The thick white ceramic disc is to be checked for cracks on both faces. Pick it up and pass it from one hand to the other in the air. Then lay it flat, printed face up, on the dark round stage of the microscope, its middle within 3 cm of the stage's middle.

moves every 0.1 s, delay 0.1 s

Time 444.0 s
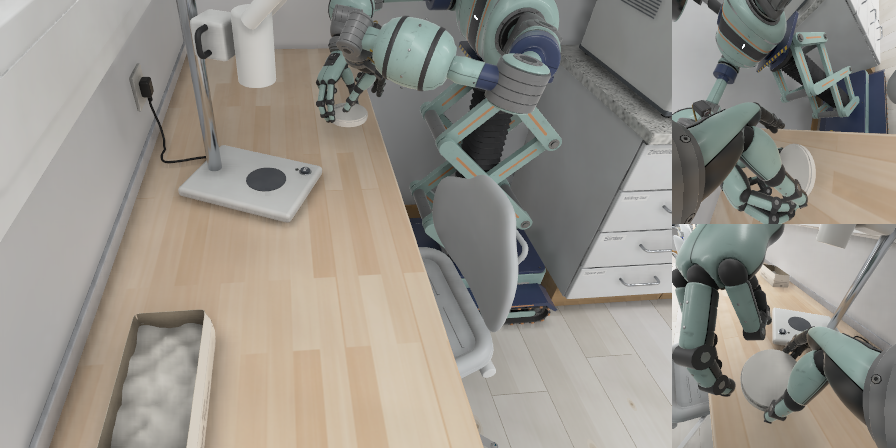C541 R511643517526594478437499423087t514496625i524599625m506596625r490543555e532605628 L521633509476595521437501423096t515512623i523395625m506394626r490460566e591597459

L500498502
hold
L502499501
R502498501
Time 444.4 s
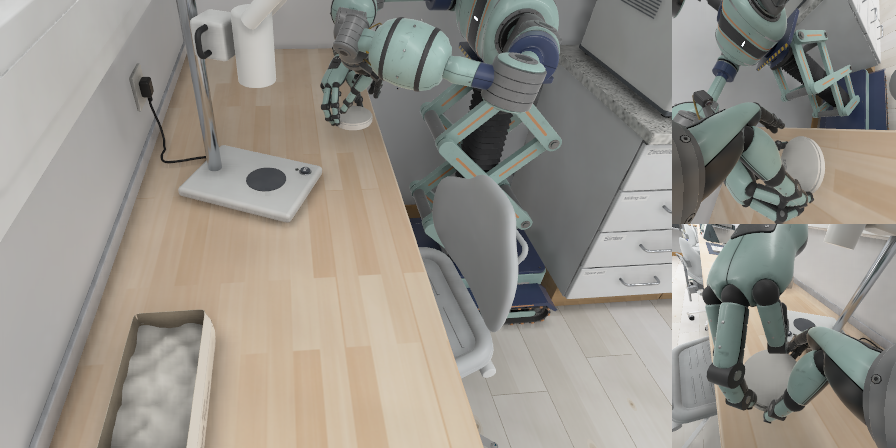C541 R512643516527594478437499422087t514496625i524599625m506596625r490543555e532604627 L520633510476595520437501423096t515512623i523395625m506394626r490460566e591596459

Rt505547496i497468500
L502498501
L502498502
hold
hold
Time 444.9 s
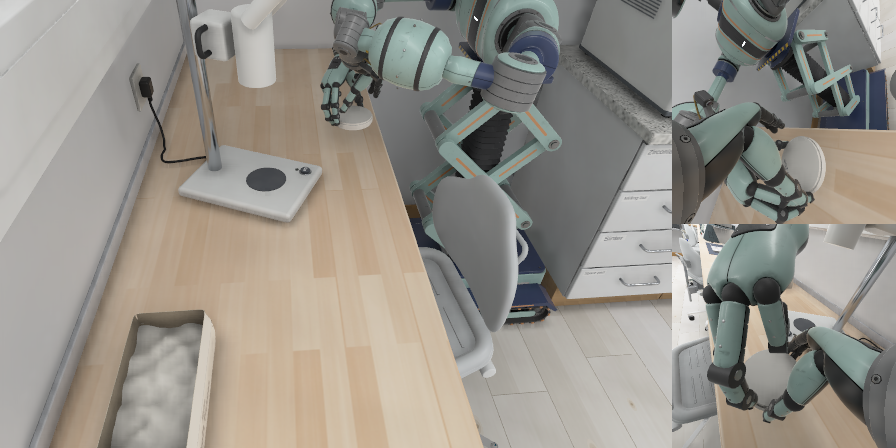C541 R512644516527594478437499422087t515496625i523599625m506595625r490543555e532604627 L520633510476595520437501423096t515512623i523395625m506394626r490460566e591596459

hold
L502499500
hold
hold
hold
hold
hold
hold
hold
Rt503546496
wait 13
Rt502546497
hold
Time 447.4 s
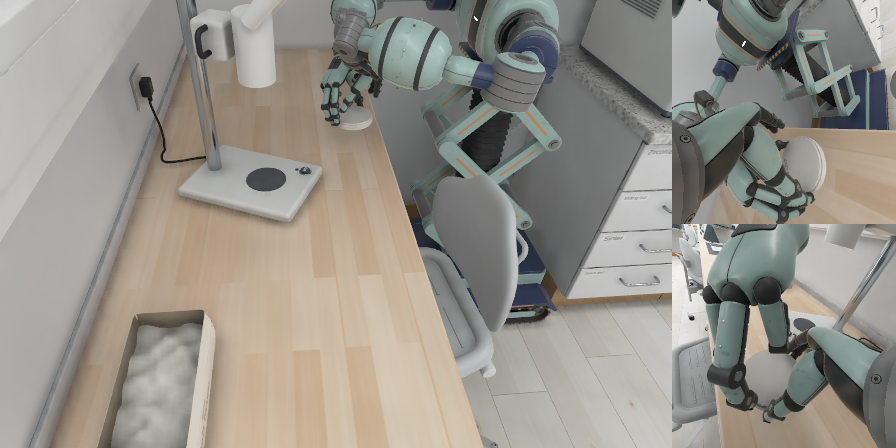C541 R512644516527594478437499422087t515496624i523599625m506595625r490543555e532604627 L520633510476595520437501423096t515512623i523395625m506394626r490460566e591596459

hold
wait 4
L502500500
L503508499
L505516499
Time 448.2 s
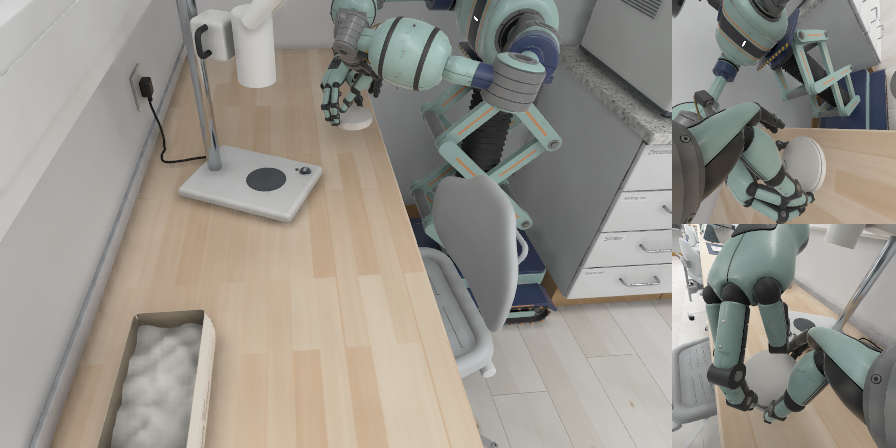C541 R512644516527594478437499422087t514496624i523599625m506595625r490543555e532604627 L520633510476595520437501423096t515512623i523395625m506394626r490460566e591596459

L506520498500500499500
L505520498
L502518501
L498514504
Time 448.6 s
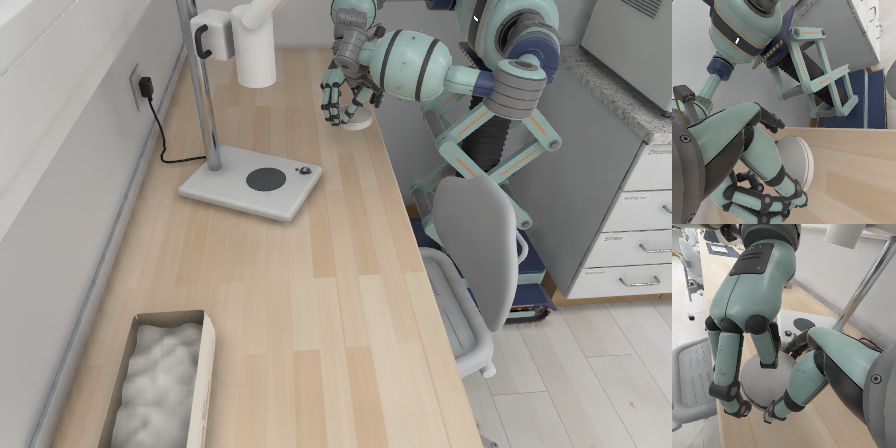C541 R512644516527594478437499422087t514496624i523599625m506595625r490543555e532604627 L521642509477595520437501423096t515512623i523395625m506394626r490460566e592600458

L496508506
L496503505
hold
hold
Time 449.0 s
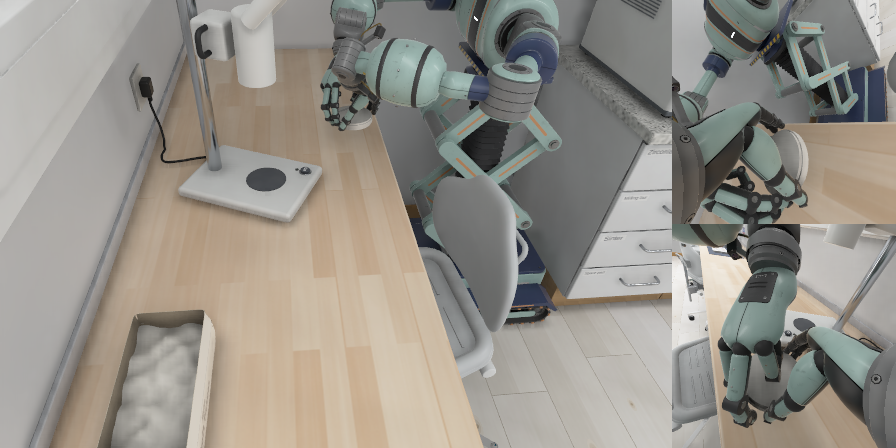C541 R512644516527594478437499422087t514496624i523599625m506595625r490543555e532604627 L519645511477595521437501423096t515512623i523395625m506394626r490460566e590600459

Ri499467500
Lt500492502i500504501m500503500
Lt500490502i500507501m500507500
Li500509500m500510500
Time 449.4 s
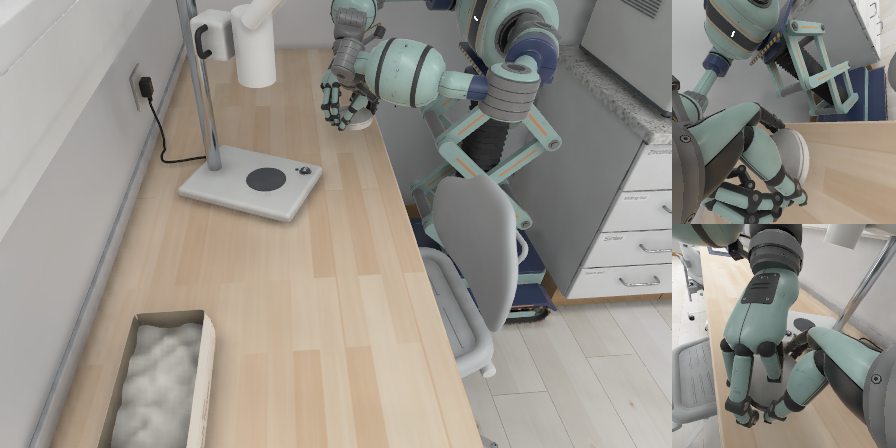C541 R512644516527594478437499422087t514496624i524599625m506595625r490543555e532604627 L519645511477595521437501423094t516508624i523400626m506397625r490460566e590600459

Rt505545497 Lt499499500i500497499m500511500
Lt500482503i500502501m500505501r500500499
Lt501464502i499511503m500513501r500500497
Lt502449497i499522503m500521499
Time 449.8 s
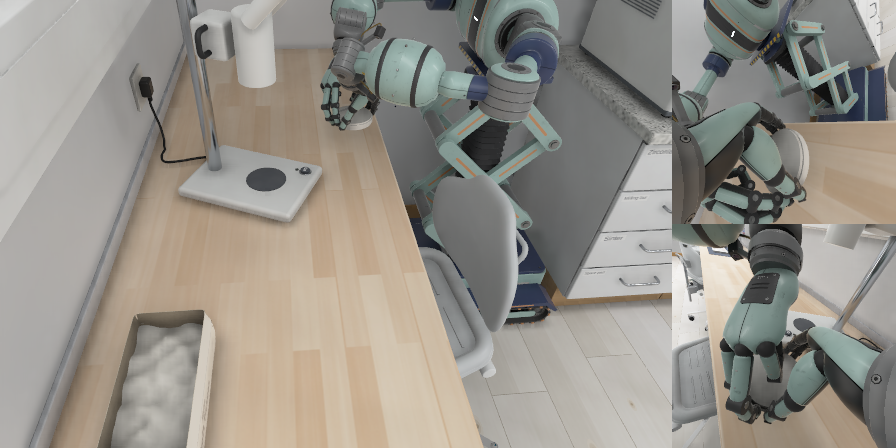C541 R512644516527594478437499422087t514495624i524598625m506595625r490543555e532604627 L519645511477595520437501423089t516504625i523401626m506399626r490460565e590600459

Lt501453497m500525499r500500497
Lm500525498r500500497
hold
Rt506546497i497468500m500484499 Lr500500497
Lr500500497
